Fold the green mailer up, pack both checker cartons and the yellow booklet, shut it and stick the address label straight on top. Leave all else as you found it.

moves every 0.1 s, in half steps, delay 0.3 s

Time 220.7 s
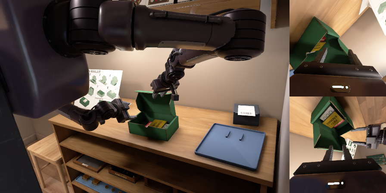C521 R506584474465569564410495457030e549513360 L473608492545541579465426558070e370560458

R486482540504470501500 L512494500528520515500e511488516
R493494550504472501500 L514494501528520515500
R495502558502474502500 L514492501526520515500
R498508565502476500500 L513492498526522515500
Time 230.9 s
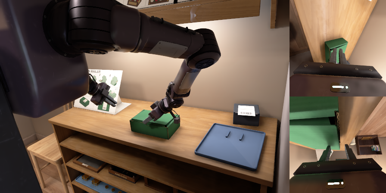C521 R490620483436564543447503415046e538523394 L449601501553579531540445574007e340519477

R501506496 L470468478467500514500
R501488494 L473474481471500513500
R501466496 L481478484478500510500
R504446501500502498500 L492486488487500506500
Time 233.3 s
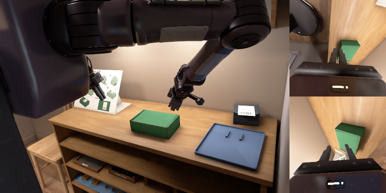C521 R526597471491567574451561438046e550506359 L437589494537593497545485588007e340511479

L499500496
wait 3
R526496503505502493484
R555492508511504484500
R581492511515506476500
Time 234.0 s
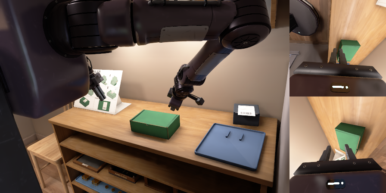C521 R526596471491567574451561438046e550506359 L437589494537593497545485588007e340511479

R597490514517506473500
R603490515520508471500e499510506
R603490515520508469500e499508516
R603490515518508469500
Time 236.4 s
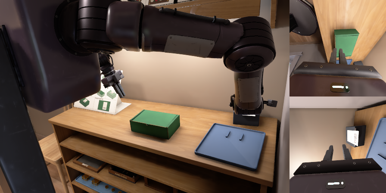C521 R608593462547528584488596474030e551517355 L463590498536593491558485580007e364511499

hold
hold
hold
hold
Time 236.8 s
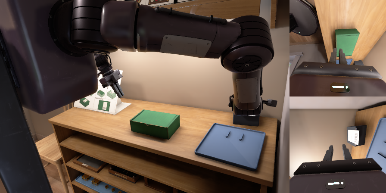C521 R606591461547527584489596475030e550518355 L461589497537593492558484580007e363511498

hold
hold
R498502500 L498502500
R498514502e499518508 L500514500e506516501
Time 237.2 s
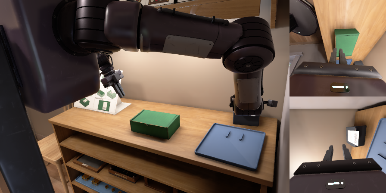C521 R607592461547527584489596475030e550518355 L462590497536593491558485580007e363511498

R498528500e499532506 L500530500e506530501
R498540500e499544508 L498542498e506540501
R498544500e498546510 L498544498e506542501
R496538497e499542508 L498540500e504540501
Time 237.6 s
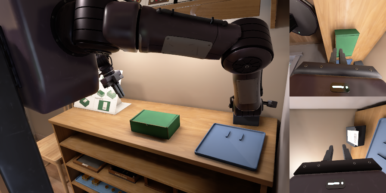C521 R607593461547527584489596475030e550519356 L462591497536593491558485580007e364513498

R496530497e499536504 L498532500e504536501
R498528498e501536504 L496530497e504534503
R498536500e501540506 L496536497e504538503
R498540500e499546506 L498540500e506544501
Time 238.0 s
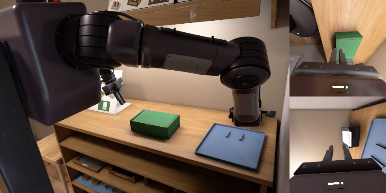C521 R607603461547527584489596475030e550528356 L462601497536593491558485580007e364521498

R498534500e499542504 L500534500e506540501
R498522498e502530500 L498522500e504534503
Re502516500
hold
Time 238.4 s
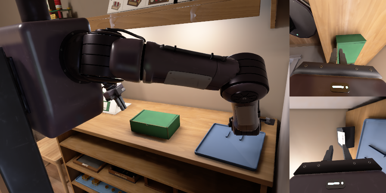C521 R607611461547527584489596475030e550537356 L462609497536593491558485580007e364530498

hold
hold
hold
R506514513502504498500 L511496516500496500493
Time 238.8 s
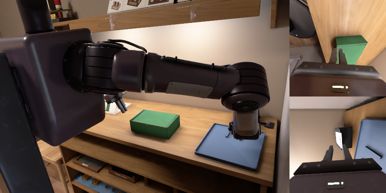C521 R607614461547527584489596475030e550540355 L462611497536593491558485580007e363534498

R513530529505508497500 L524490537498492500500
R515534537507506495500 L536486558498490502500
R515528537511504494500 L542482569498488502500
R512518533511504494500 L538482560500488502500
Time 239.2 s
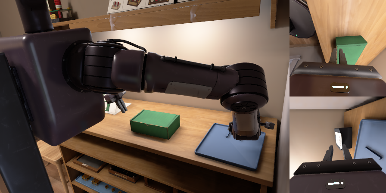C521 R608615462548526584489596476030e550542357 L463611499536593492557485581007e364534499

R509506528 L527486542500490502500
R510498524 L512490521
R508496522
R503496515 L498500500
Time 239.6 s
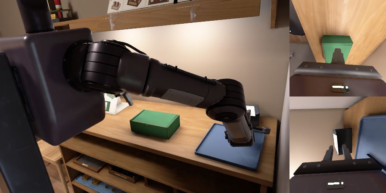C521 R611622471552519583492598483030e545554370 L471608512536593493550487585000e374534502

R499498504 L498500500
hold
hold
hold
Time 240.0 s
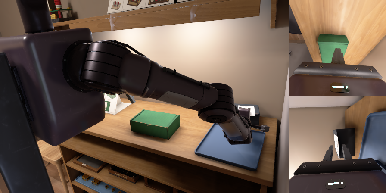C521 R614622476552518583493598484030e542557376 L473607515536593494549487587000e377533502

hold
hold
R498494498
hold
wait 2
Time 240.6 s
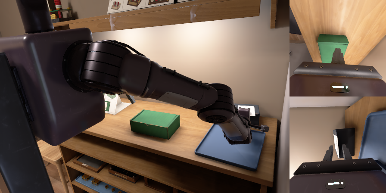C521 R614622476552518583493598483030e542557376 L473607515536593494549487587000e377534502

R496498497502500498470
hold
hold
hold
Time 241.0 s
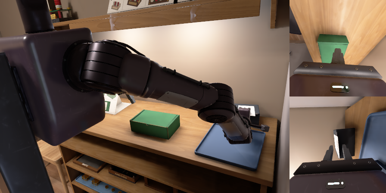C521 R614622476553518583493598484030e542557376 L473607515536593494549487587000e377534502

hold
hold
R496498497
R495488493
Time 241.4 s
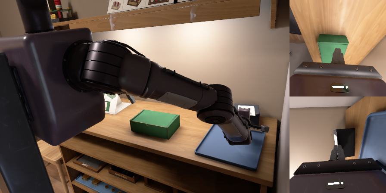C521 R614622476553517583493599485001e541558376 L473607515536593494549487587000e377534502

R492476486
R488464477
R485456473e526456468
R483454470e523454464
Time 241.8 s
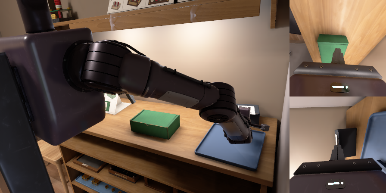C521 R613620475553517583493599484000e542556375 L474608516536593494549488587000e377534502

R475458473
R463466479
R443478487500502500500
R418488495
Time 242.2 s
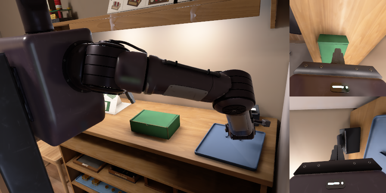C521 R610611469553517583493599484000e548546365 L473607515536593494548487587000e377534502

R400494502500504500500
R396496503
R395498505500504500500e498508512
R396500503500504500500e498512524
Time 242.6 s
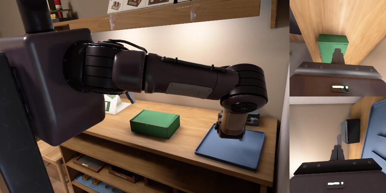C521 R596607467554517582493598484000e550541357 L473607515536593494549487587000e377534502

R395498505502504498500
R397498505502504500500
R395498505500504500500
R396498503500504498500
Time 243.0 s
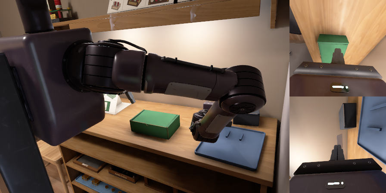C521 R572607468557518580492598484000e550542357 L473607515536593494549487587000e377534502

R396500503500504500500e472558542
R396500503500506500500e460576531
R395498505e445588524
R399500507502504498500e433592520
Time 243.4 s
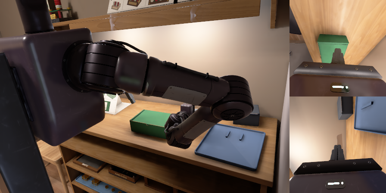C521 R549607469559518579492598484000e547550364 L473607515536593494549487587000e377534502

R404500514502504498500e422592516
R410502522e413588508
R419502530500502498500e411574510
R426504537e413558520
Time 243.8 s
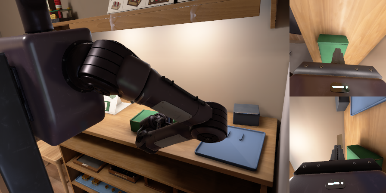C521 R527608471562518577491598485000e536568370 L473607515536593494549487587000e377534502

R431504544e412548524
R434506549502500500500e406542521
R438506547e405534517
R446506541e414524514
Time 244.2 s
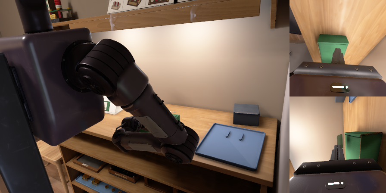C521 R509609479563517576491598485000e516585373 L473607515536593494548487587000e377534502

R463504526e441514511
R484500509e477504506
hold
hold
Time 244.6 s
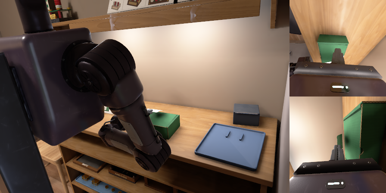C521 R496610489563517575491598485000e496593377 L473607516536593494548487587000e377534502

hold
hold
R500498498
R502500498
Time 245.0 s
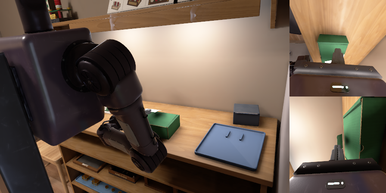C521 R495610490563517576491599485000e493593377 L473607515536593494549487587000e377534502

hold
hold
R501498496
hold
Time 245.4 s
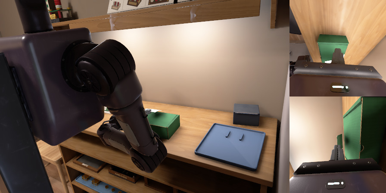C521 R495611490563517576491599485000e493593377 L473607515536593494548487587000e377534502

R501500496 L505500497
R503514493e492506488 L524506490501500506500
R506528489500498500500e486508477 L550512481502502513500
R505530487e489506482 L574518473501502516500
R502524488 L587522472502502521500
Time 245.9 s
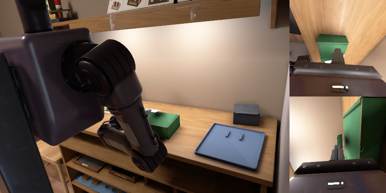C521 R496611490563517576491599485000e493593377 L474608515535593494548488587000e378534502

R498522491 L589524470502502523500
R495518493 L585522469502502521500e649484463
R495510495 L572522473501502516500e629472455
L557520480502502513500e609476449
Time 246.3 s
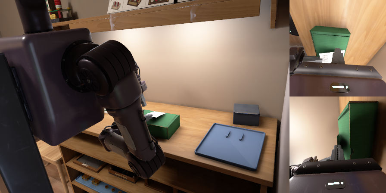C521 R496617488563517576491598485000e491595373 L488612511524597494551493586000e400534502

L530522489502502509500e573494459
L513526494
L500532498
L496530499
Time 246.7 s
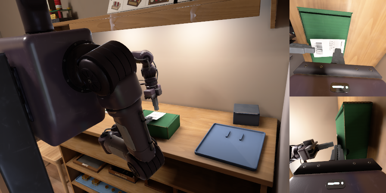C521 R496620487562517576491599485000e490595373 L506618505509599494553500585000e428530493

L496518497
L499510496
hold
hold
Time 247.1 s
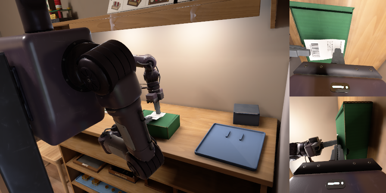C521 R496620487562517576491599485000e490595373 L506623505509599494553500585000e433532490

R500498498500500500516
hold
hold
hold
